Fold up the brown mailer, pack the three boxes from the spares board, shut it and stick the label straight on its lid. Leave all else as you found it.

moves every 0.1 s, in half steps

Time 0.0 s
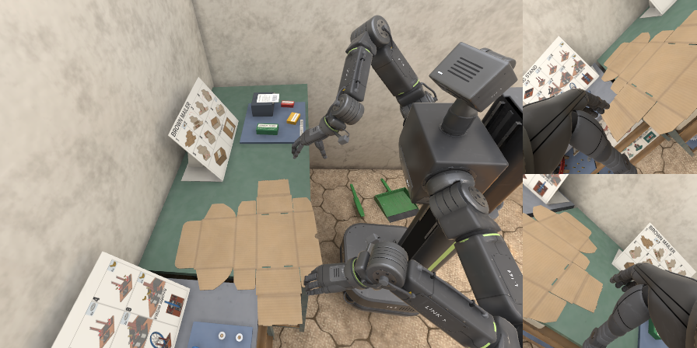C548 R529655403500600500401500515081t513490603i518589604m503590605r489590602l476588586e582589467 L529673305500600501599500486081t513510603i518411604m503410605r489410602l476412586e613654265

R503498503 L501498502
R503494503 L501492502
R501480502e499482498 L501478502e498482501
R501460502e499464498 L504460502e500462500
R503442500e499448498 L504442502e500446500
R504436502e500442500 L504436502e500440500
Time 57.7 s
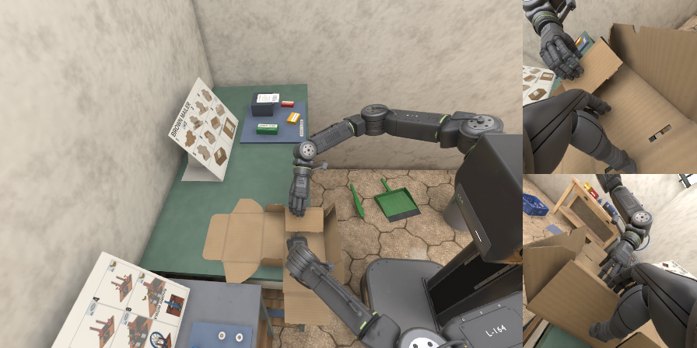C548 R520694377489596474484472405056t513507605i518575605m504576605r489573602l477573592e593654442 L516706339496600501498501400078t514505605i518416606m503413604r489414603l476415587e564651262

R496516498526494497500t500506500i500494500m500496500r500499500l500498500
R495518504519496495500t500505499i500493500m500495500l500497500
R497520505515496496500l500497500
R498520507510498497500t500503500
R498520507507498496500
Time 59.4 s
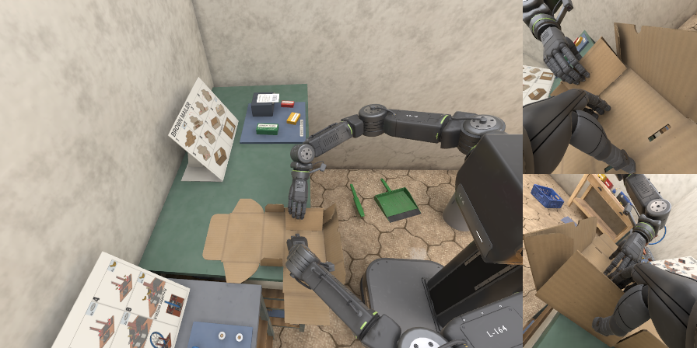C548 R520697378492598485487484402049t513514605i518575605m504576604r489576602l477570591e589652439 L516706338496600500498500400078t514504605i518415605m503412604r489414603l476415587e564651263

hold
Lt499502499
hold
hold
hold
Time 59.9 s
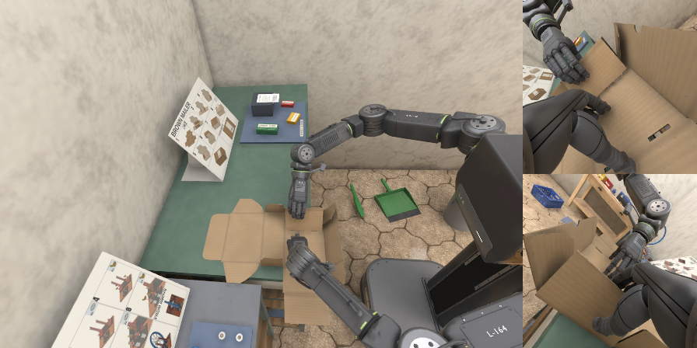C548 R520697378492598485487484402049t513514605i518576605m504576604r489576602l477570591e589652440 L516706338496600500498500400078t513504605i517415606m503412604r489414603l476415587e564651263

hold
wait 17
R499512506
R500508503
R500504500
R499500498
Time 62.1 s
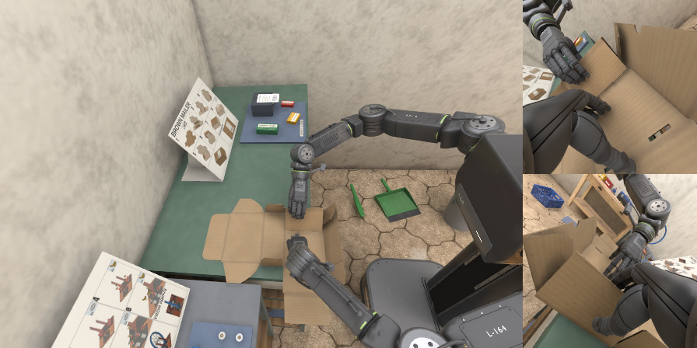C548 R520697378492599485487484402049t513514605i518575605m504576604r489575602l477570592e589652439 L516706338496600500498500400078t514504605i518415606m503412604r489414603l476415587e564651263

R499496496t500499500l500499500
R499492496t499500500i500497501m500500501l500501500
R498492501t500507499i500495500m500499500l500501500
R499494506500500500500m500499500r500499500
R499498511497500500500i500495500m500498500l500499500
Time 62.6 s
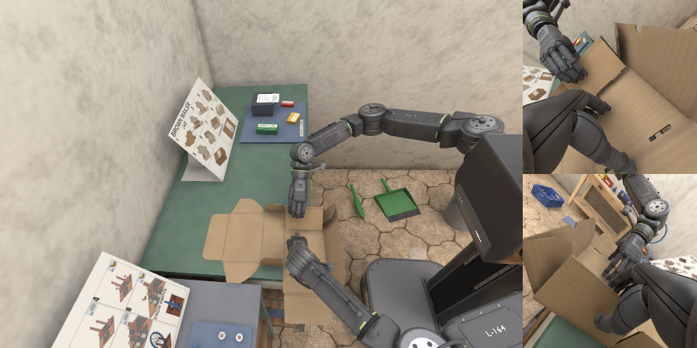C548 R519696378492599486486485402040t513519604i518571605m504573605r489574602l477570592e589651439 L516706339496600500498500400078t514505604i518416606m503413604r489414603l476415587e564651262

R500504513t500504499i500495500m500497500
R500506513t500503499i500494500m500497500r500499500
R500508513l500499500
R499508511497500500500
R501508510t500501500r500499500l500499500
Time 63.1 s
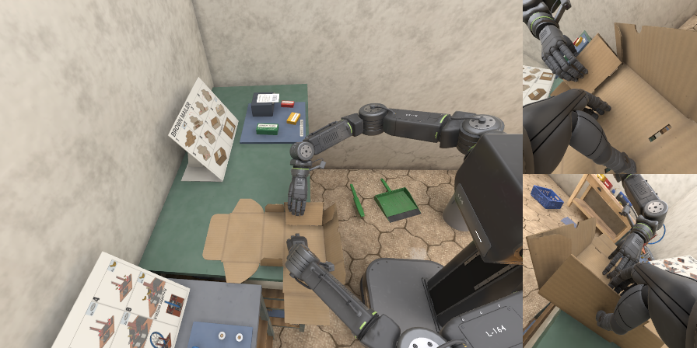C548 R519696380492598484486483402034t513523603i518568605m504571605r489573602l477568592e590652440 L516706339496600500498500400078t514505604i518416606m503413604r489414603l476415587e564651262

R499506508t500502500i500495500m500498500l500499500
R499506506m500498500
Rr500499500l500499500
R500504503t500502500m500498500
Ri500497500l500499500
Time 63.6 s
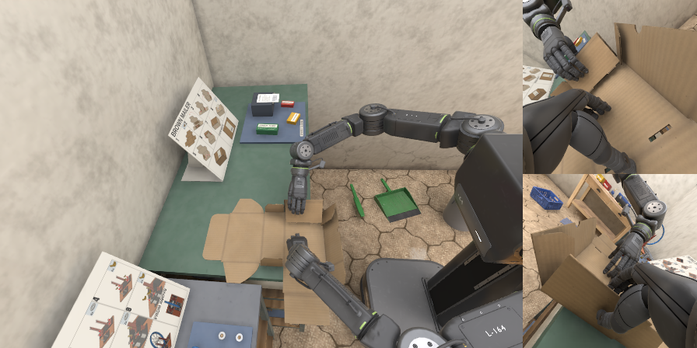C548 R519697381492598483486482402031t513524603i518566605m504568605r489572602l477567592e590652441 L516706339496600500498500400078t514505604i518416606m503413604r489414603l476415587e564651262

Rt500502500r500499500
Rt500502500i499496500m500499500l500499500
Rm500498500
Rt500502500r500499500l500499500
R500500497t500503500
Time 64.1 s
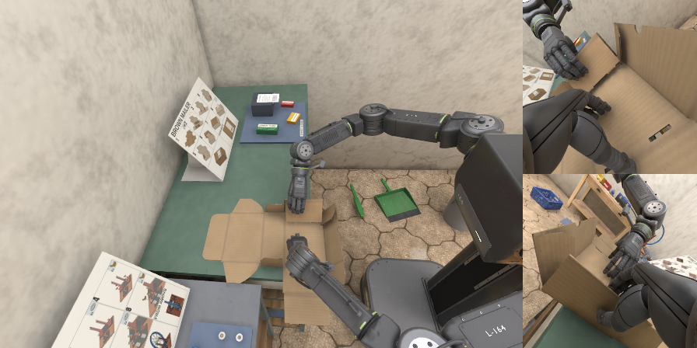C548 R520697381492598483486482402028t513525603i517564605m504566605r489571602l477566591e590652441 L516706339496600500498500400078t514505604i518416606m503413604r489414603l476415587e564651262

R499498496498502501500t500502500
R499496493t500501500i500499500
R501496492t500500499i500501500
R501494492497502500500t500500499m500502500r500501500l500501500
R501492492t500502499i500499500m500501500l500501500e497492500
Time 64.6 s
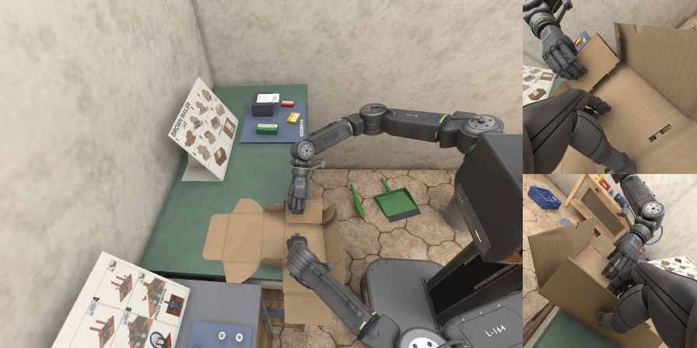C548 R520696380492598482485481403032t512522604i517566605m504567605r489570602l477566592e591652441 L516706339496600501498500400078t514505604i518416606m503413604r489414603l476415587e564651262

R501490492497502500500t501502500i500501500m500501500
R501486492497502500500t501500500i500503500m500503500r500504500l500504500
R501484492494504499500t501490501i500508500m500508500r500507500l500505500
R501480492494504499500t501492500i500504500m500503500r500502500l500502500
R501478492492506499500t500486500i500508500m500507500r500505500l500505500
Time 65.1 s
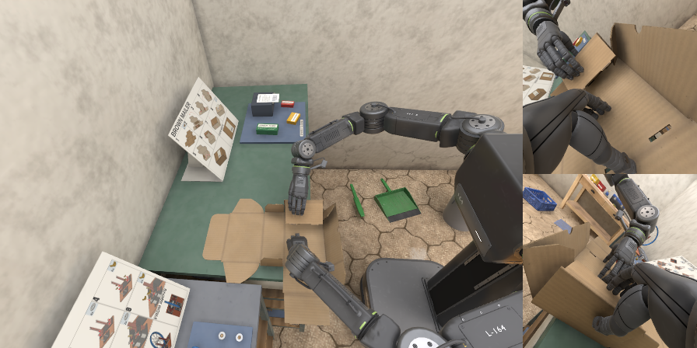C548 R520693379492598480483479404046t513514604i517572605m504572605r489575602l477571592e591651442 L516706339496600501498500400078t514505604i518416606m503413604r489414603l476415587e564651262

R502472493492506499500t500493500i500504500m500502500r500501500l500502500
R503464495490508498500t500491500i500508499m500508500r500507500l500506499
R505452496493508495500t500496500i500502500r500503500l500501500
R508430504498510491500t500494500i500503500m500509500r500504500l500503499
R513408510504512486500i500500501m500504500l500502500e503446516
